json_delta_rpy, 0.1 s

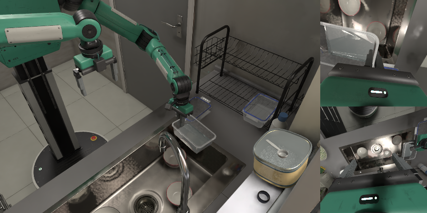R 573 80 432, 0 0 -100, 0 100 0, 110. L 648 398 75, 11 -8 -99, -99 0 -11, 7. Camera 1232 -196 963, -57 46 -68, 64 76 -2

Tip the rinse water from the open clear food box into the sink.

{"left": {"position": {"x": -12.1, "y": -21.3, "z": 0.6}, "rotation": {"roll": -0.7, "pitch": 0.2, "yaw": 0.0}, "grip": 0.00}}
